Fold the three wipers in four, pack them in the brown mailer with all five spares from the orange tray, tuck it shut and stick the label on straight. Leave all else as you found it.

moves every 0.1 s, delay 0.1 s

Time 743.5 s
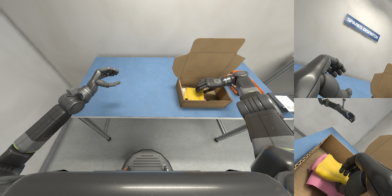C554 R594635360457590510410457502024t515528624i521567625m504567625r487567622l472569609e603582294 L462586342590527535521544413043t515482624i521424625m504424625r487423622l472421610e380601242 E500552

R509496497500501500500e493489510
R511495496500502499500e508500494
R514496496499504498500e521509482
R516493497500505497500e524509478
R514492496499504497500e522506478
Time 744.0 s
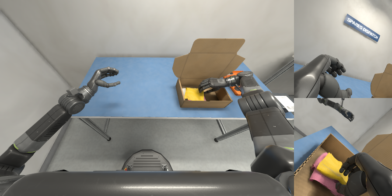C554 R599634359459591511409458506025t515527624i521567625m504567625r487568622l472570609e603579295 L462586342590527535521544413043t515482624i521424625m504424625r487423622l472421610e380601242 E500552

R513488496500504496500
R513486496500504496500
R512482495500505496500
R509476495500505496500
R506470495499506496500
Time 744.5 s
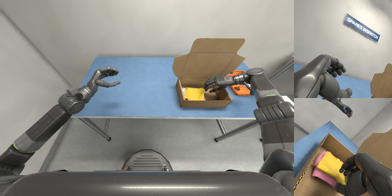C554 R606627358466593514407465513025t515527624i521567625m504567625r487568622l472570609e614580285 L462586342590527535521544413043t515482624i521424625m504424625r487423622l472421610e380601242 E500552

R504464495499506496500
R502462494499507496500
R500462494500507497500
R499465494500507497500
R499477496
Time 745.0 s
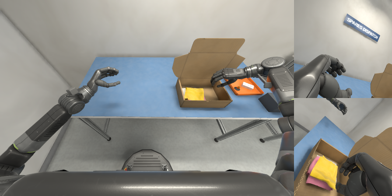C554 R608610355474595516407471523025t515527624i521567625m504567625r487568622l472570609e624577273 L462586342590527535521544413043t515482624i521424625m504424625r487423622l472421610e380601242 E500552

R499490497
hold
hold
hold
hold
L496499497501505502500r500501500l500501500
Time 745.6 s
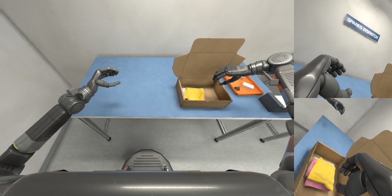C554 R608606354476596516407472526025t515527624i521567625m504567625r487568622l472570609e626575270 L462586342590527535521544413043t515482624i521424625m504424625r487423622l472421610e380601242 E500552

L493498496501510504500
L488498496501511506500
L485498496500510506500
L484499495500509506500
L482498493500510507500
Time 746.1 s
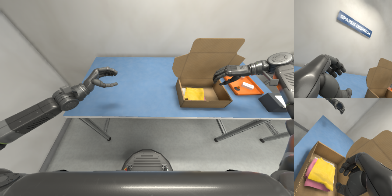C554 R608606354476596516407472526025t515527624i521567625m504567625r487568622l472570609e627575270 L460586340592532523506546411044t515483624i521424625m504424625r487424622l472422610e368576248 E500552

L480499490500512508500
L477498489500513510500
L474499487500513512500
L472500485501511514500
R500499500 L470500484502508514500
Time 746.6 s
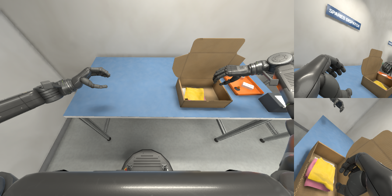C554 R608607354476596516407472526025t515527624i521567625m504567625r487568622l472570609e626575270 L449586335589546506483546413044t515483624i521424625m504424625r487424622l472422610e365558247 E500552

L469500483503505515500
L468500482505503515500
L467501481507501515500
L467503481508501514500
L468504481509501513500
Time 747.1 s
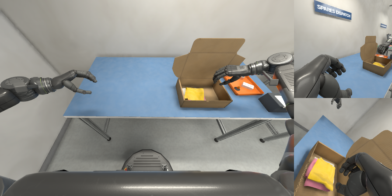C554 R608606355476596516407472525025t515527624i521567625m504567625r487568622l472570609e626575270 L433587327575566503464544418044t515483624i521424625m504424625r487424622l472422610e363553235 E500552

L469506482509500513500
L472506483509500512500
L475506486508499510500
L482504489506499507500
L492502495503500504500
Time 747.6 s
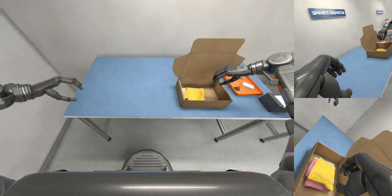C554 R608606355476596516407472525025t515527624i521567625m504567625r487568622l472570609e626575271 L418591319559579515455547424044t515483624i521424625m504424625r487424622l472422610e364549221 E500552

L498500499
hold
hold
hold
hold
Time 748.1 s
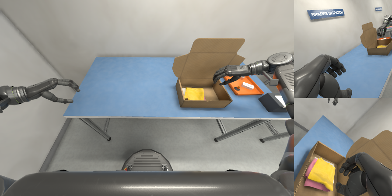C554 R608606355476596516407472526025t515527624i521567625m504567625r487568622l472570609e626575271 L416591318556581517453548426044t515483624i521424625m504424625r487424622l472422610e365549219 E500552

hold
L499500501
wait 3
B500498500
B501493500
B503485500
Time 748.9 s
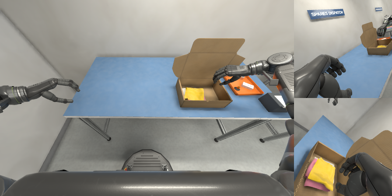C554 R608606355476596516407472526025t515527624i521567625m504567625r487568622l472570609e627575271 L415591318556581517453548426044t515483624i521424625m504424625r487424622l472422610e365549219 E500552

B505477500
B506469500
L504499501 B507461500
B509454500
B510448500
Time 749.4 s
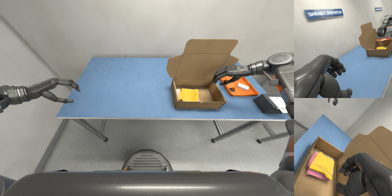C554 R609606355476596516407472526025t515527624i521567625m504567625r487568622l472570609e630575271 L416591318556581517453548426044t515483624i521424625m504424625r487424622l472422610e368549220 E500552

B511444500
B512439500
B513435500
B513432500
B513430500
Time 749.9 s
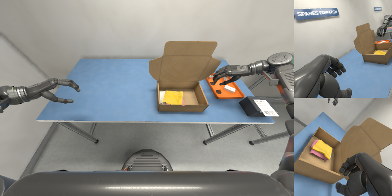C554 R608606355476596516407472526025t515527624i521567625m504567625r487568622l472570609e627575271 L416592318556581517453548426044t515483624i521424625m504424625r487424622l472422610e365549220 E500552

B514428500
B514429500
B513431500
B513432500
B513435500
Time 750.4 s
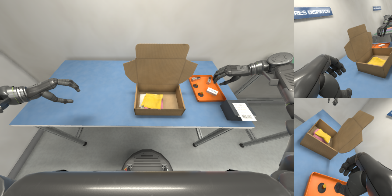C554 R608607355476596516407472526025t515527624i521567625m504567625r487568622l472570609e626575270 L415591318556581517453548426044t515483624i521424625m504424625r487424622l472422610e364549219 E500552

B512439500
B511444500
B510449500
B508456500
B507463500
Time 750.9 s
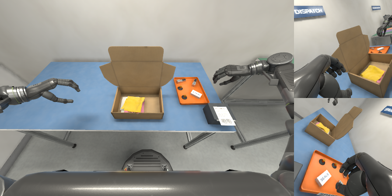C554 R608607355476596516407472526025t515527624i521567625m504567625r487568622l472570609e626575270 L415591318556581517453548426044t515483624i521424625m504424625r487424622l472422610e364549219 E500552

B506470500
B504478500
B502486500
hold
hold
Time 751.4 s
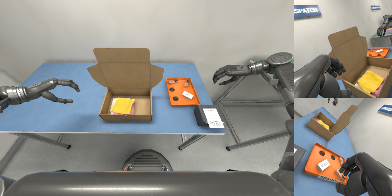C554 R607607355476596516407472526025t515527624i521567625m504567625r487568622l472570609e625575270 L415591318556581517453548426044t515483624i521424625m504424625r487424622l472422610e363549219 E500552

hold
hold
hold
hold
R493502507499502499500t500493500i500506500m500506500r500506500l500506500
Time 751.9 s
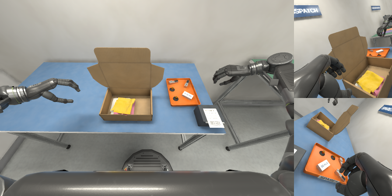C554 R608606355476596516407472525025t515527624i521567625m504567625r487568622l472570609e627575271 L415591318556581517453548426044t515483624i521424625m504424625r487424622l472422610e365549219 E500552

R484504513498504498500
R476507520497505498500
R474509523497506497500
R473512526497506497500
R472514526496507496500
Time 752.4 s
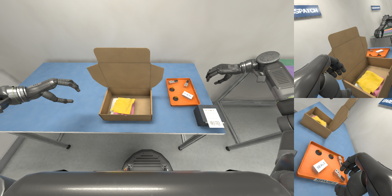C554 R602609360479597514408475531038t515520624i521573625m504573625r487574622l472576609e623576275 L415591318556581517453548426044t515483624i521424625m504424625r487424622l472422610e365549219 E500552

R472517527496507496500
R473519528496506496500
R475522527496505496500
R477524525497505496500
R479525523497505497500
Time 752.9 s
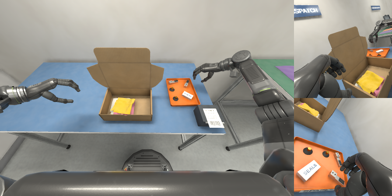C554 R587618374487599509411485543038t515520624i521573625m504573625r487574622l472576609e613579287 L415591318556581517453548426044t515483624i521424625m504424625r487424622l472422610e365549219 E500552

R482525521497504497500
R486522517497503497500
R489519514498502497500
R494512508
hold
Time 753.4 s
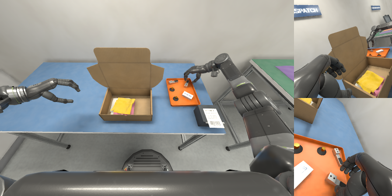C554 R579629383492600504413491549038t515520624i521573625m504573625r487574622l472576609e601580297 L415592318556581517453548426044t515483624i521424625m504424625r487424622l472422610e365549219 E500552

hold
hold
hold
hold
R501500500
hold
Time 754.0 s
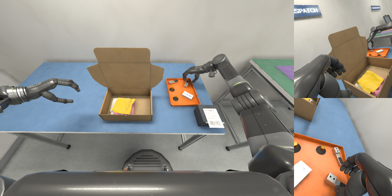C554 R578631385493600504413492549038t515520624i521573625m504573625r487574622l472576609e599580298 L415592318556581517453548426044t515483624i521424625m504424625r487424622l472422610e365549219 E500552

R501499500
hold
hold
hold
R499503497
R497506495500501500500
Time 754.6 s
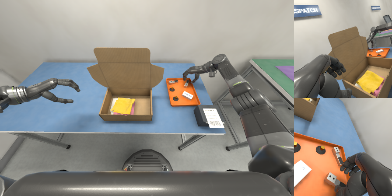C554 R579631385493600504413492549038t515520624i521573625m504573625r487574622l472576609e599580298 L415592318556581517453548426044t515483624i521424625m504424625r487424622l472422610e365549219 E500552

R496510493
R496512493
R498514494
R499514496
R500512498
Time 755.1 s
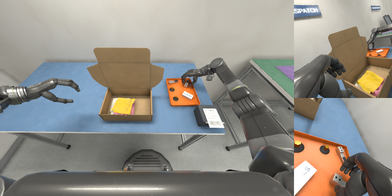C554 R577636382493600504414492550038t515520624i521573625m504573625r487574622l472576609e601584295 L415592318556581517453548426044t515483624i521424625m504424625r487424622l472422610e365549219 E500552

R500511499e499501500
hold
hold
R500499499
hold
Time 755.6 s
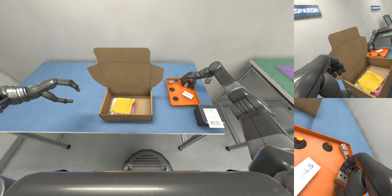C554 R576641382493600504414492550038t515520624i521573625m504573625r487574622l472576609e600585295 L415591318556581517453548426044t515483624i521424625m504424625r487424622l472422610e365549219 E500552

hold
Rt500505500i500496500m500495500r500495500l500495500
hold
Rm500495500r500495500l500495500
Rt500503500i500497500m500495500r500495500l500495500
Rt500503500i500497500m500495500r500495500l500495500
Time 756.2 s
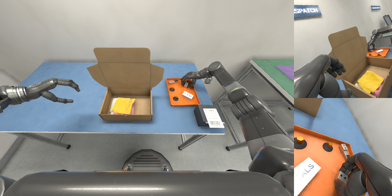C554 R576641382493600504414492550029t515525624i521569625m504568625r487568622l472570609e600585295 L415591318556581517453548426044t515483624i521424625m504424625r487424622l472422610e365549219 E500552

Ri500497501m500495500r500495500l500495500
Rt500503500i500497500m500495500r500495500l500495500
Rt500503500i500496500m500495500r500495500l500495500
Rt500499501i500494500m500500499r500495500l500495500
Rt500499500m500501499r500495500l500495500
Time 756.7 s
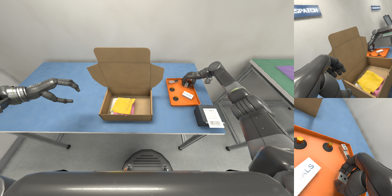C554 R576641382493600504414492550020t515527624i521564625m504562626r487560622l472562609e600585295 L415591318556581517453548426044t515483624i521424625m504424625r487424622l472422610e365549219 E500552

Ri500495500r500494500l500495500
Rt501508498i500498499m500498500r500499500l501499500
Rt501518496i500494498m500495499r500499499
Rt502527492i499490496m500493498r500500499
Rt502526491i499486495r501496498
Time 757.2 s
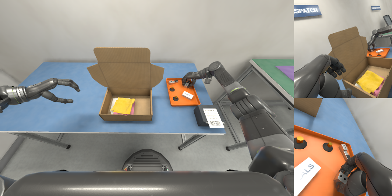C554 R576641382493600504414492550018t515528624i521562626m504561625r487557622l473558609e600585295 L415591318556581517453548426044t515483624i521424625m504424625r487424622l472422610e365549219 E500552

Rt502526491i499484494m500493497l500499500
Rm500492497
Rt501525491
hold
R501498500
R501490500
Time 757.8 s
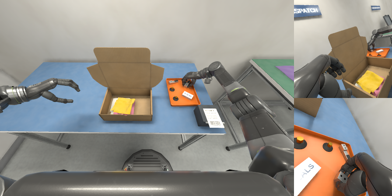C554 R576641382493600504414492550016t516530624i521562626m504560625r488557621l473558609e600585295 L415591318556581517453548426044t515483624i521424625m504424625r487424622l472422610e365549219 E500552

R500480499
R500473498501500500500
R499472497
R497472492501503501500
R494473486500506501500
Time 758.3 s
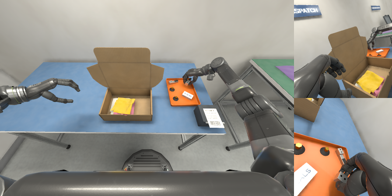C554 R576632381493600505414492550016t516530624i521562626m504560625r488557621l473558609e604582293 L415591318556581517453548426044t515483624i521424625m504424625r487424622l472422610e365549219 E500552

R490474477500511501500
R485474471501515501500
R481477465501518501500
R477480464500518501500t500526490r500497499
R474484464500517501500
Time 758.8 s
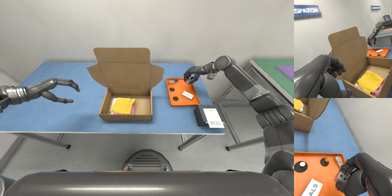C554 R570620370494600507425490566016t516530624i521562626m504560625r488557621l473558609e618581280 L415591318556581517453548426044t515483624i521424625m504424625r487424622l472422610e365549219 E500552

R471487465500516501500
R468489465500515501500e510494487
R464490465499515501500
R461492466499515501500
R458493468500515501500t499525491
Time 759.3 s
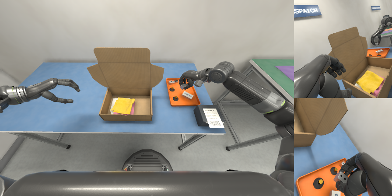C554 R556614353495599509446490584016t516530624i521562626m504560625r487557622l473558609e625578272 L415591318556581517453548426044t515483624i521424625m504424625r487424622l472422610e365549219 E500552

R456494474500514500500
R455495480500513500500
R454497489499511500500
R453498495499511500500
R451498498499510500500
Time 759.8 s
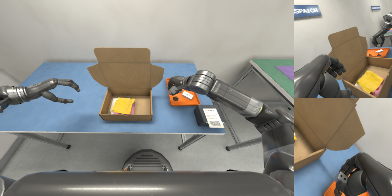C554 R535611341497599510467489594016t515530624i521562626m504560625r487557622l473558609e614586281 L416591318556581517453548426044t515483624i521424625m504424625r487424622l472422610e365549220 E500552

R450498499500509500500
R450498498500508500500e447508532
R451499499500507500500e447505528
R454499500501506500500e449503522
R456501501500505500500e451503517
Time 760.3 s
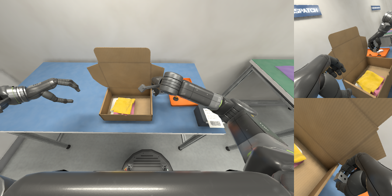C554 R512611340498599510480490598016t515530624i521562626m504560625r487557622l473558609e589592297 L416591318556581517453548426044t515483624i521424625m504424625r487424622l472422610e365549219 E500552

R458508505500504500500e455503512
R461516510500503500500
R469522511
R480526509501501500500
R491529506
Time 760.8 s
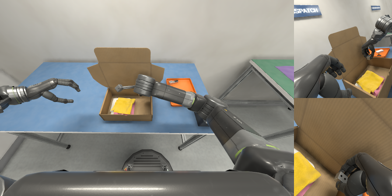C554 R491615343499600510488490599016t515530624i521562626m504560625r487557622l473558609e569595303 L416592318556581517453548426044t515483624i521424625m504424625r487424622l472422610e365549219 E500552

R497529503
R500529502
R501530501e502509493
R501530501
R501526500
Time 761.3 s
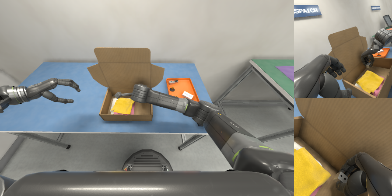C554 R487631345499599511488489599016t515530624i521562626m504560625r487557622l473558609e567600299 L416592318556581517453548426044t515483624i521424625m504424625r487424622l472422610e365549219 E500552

R501516500
R501506500t498525491
hold
hold
hold
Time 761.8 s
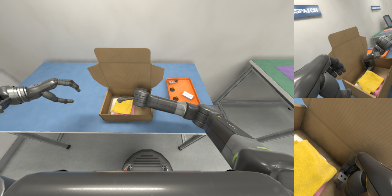C554 R487639345499599511488489599016t514530624i521561625m504560625r487557622l473558609e568603297 L416592318556581517453548426044t515483624i521424625m504424625r487424622l472422610e365549219 E500552

R501500499
R501502500
R501503500
R501503500
R500503499
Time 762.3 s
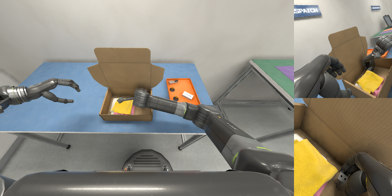C554 R487640345499599511488489599016t514529624i520561625m504560625r487557622l473558609e568603297 L416592318556581517453548426044t515483624i521424625m504424625r487424622l472422610e365549219 E500552

hold
R500502500
R501501500
R501502500
R501502500
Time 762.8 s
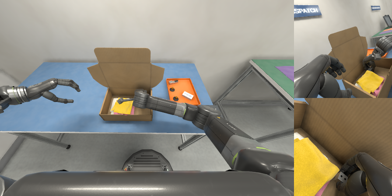C554 R487641345499599511488489599016t514529624i520561625m503560625r487557622l473558609e568604296 L416592318556581517453548426044t515483624i521424625m504424625r487424622l472422610e365549219 E500552

R501499500
Rt500525491m501492496
hold
hold
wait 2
Rt500523492i500487495m501493497
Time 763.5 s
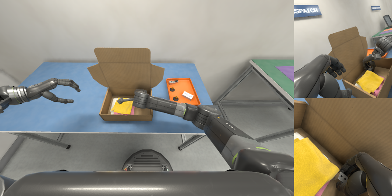C554 R487641345499599511488489599016t514529624i521561625m504560625r487557622l473558609e567604296 L416592318556581517453548426044t515483624i521424625m504424625r487424622l472422610e365549219 E500552

Rt500511497i500494498m500497499r500498499
Rt500499500i500501500m499500500r500501500
Rm500501500l500501500
Rt500499500i500502500m500502500r500502500l500502500
Rt500499500i500502500m500502500r500502500l500503500
Rt500497500i500504500m500504500r500504500l500505500
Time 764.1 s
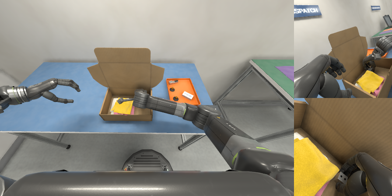C554 R487641345499599511488489599021t514527625i521563626m504562625r487559622l473558609e568604296 L416592318556581517453548426044t515483624i521424625m504424625r487424622l472422610e365549219 E500552

Rt500496500i500505500m500506500r500510500l499511500
Rt500498500l500509500
Rl500507500
Rt501501500
R501497499
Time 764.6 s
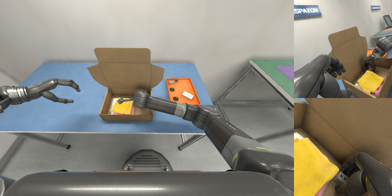C554 R487641345499599511488489599030t514524625i521569626m504569625r487569622l472570609e568604296 L416592318556581517453548426044t515483624i521424625m504424625r487424622l472422610e365549219 E500552

R501495499
R501494500
hold
hold
hold
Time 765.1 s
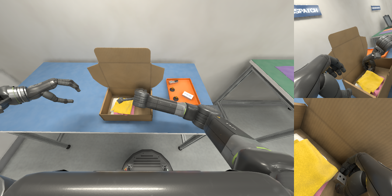C554 R487640345499599511488489599029t515525625i521569626m504569625r487570622l472571609e568603297 L416592318556581517453548426044t515483624i521424625m504424625r487424622l472422610e365549219 E500552

R501490499
R500481499
R500472498
R501469498
R503465496
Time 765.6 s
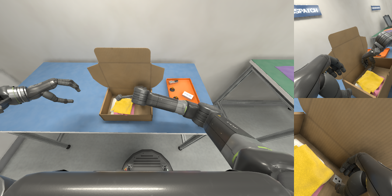C554 R487632345499599511488489599029t515525625i521569626m504569625r487570622l472571609e567602298 L416592318556581517453548426044t515483624i521424625m504424625r487424622l472422610e365549219 E500552

R506462495t500499500i500501500m500502500r500501500l500502500e500485511
R509462493e503484510
R513467494i500501500m500501500e507486508
R520476493499499501500t500499500
R529483494499497501500
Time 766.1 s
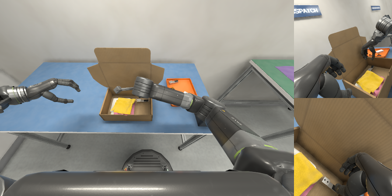C554 R490617342499599511488489599031t515524625i521570626m504570625r487571622l472573609e569595302 L416592318556581517453548426044t515483624i521424625m504424625r487424622l472422610e365549219 E500552

R541488494499495502500
R550490495500493503500
R556493496500493503500
R557496497500492503500e562491471
R558498500500492503500e562487466
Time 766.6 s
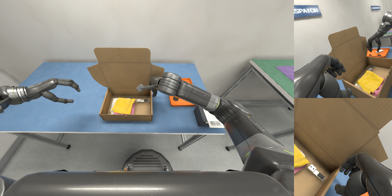C554 R512610340494599510479489597032t515524625i521570626m504570625r487571622l472573609e590594296 L416592318556581517453548426044t515483624i521424625m504424625r487424622l472422610e365549219 E500552

R557500503499492504500e559484461
R557501507499492504500
R559502511498492504500
R556503514499493503500
R551504517499494503500
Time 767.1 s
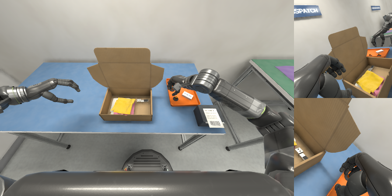C554 R540611343487599507466489593032t515524625i521570626m504570625r487571622l472573609e618586277 L415592318556581517453548426044t515483624i521424625m504424625r487424622l472422610e365549220 E500552

R540506519
R531506523499498501500
R522509531
R517511540500501500500
R512515545
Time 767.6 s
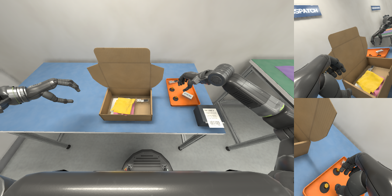C554 R555613352484599506462489592032t515524625i521570626m504570625r487571622l472573609e625581270 L415592318556581517453548426044t515483624i521424625m504424625r487424622l472422610e365549220 E500552

R509516546
R504516543500502500500
R499515538501503499500
R493515532501503498500
R488515529501503498500
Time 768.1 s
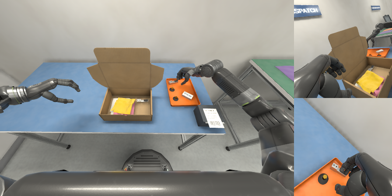C554 R558622375485599506465489593032t515524625i521570626m504570625r487571622l472573609e615586281 L415592318556581517453548426044t515483624i521424625m504424625r487424622l472422610e365549219 E500552

R484515526500504498500e476503522
R482514523500504498500
R481513520500504498500
R482511516500504498500
R489506510
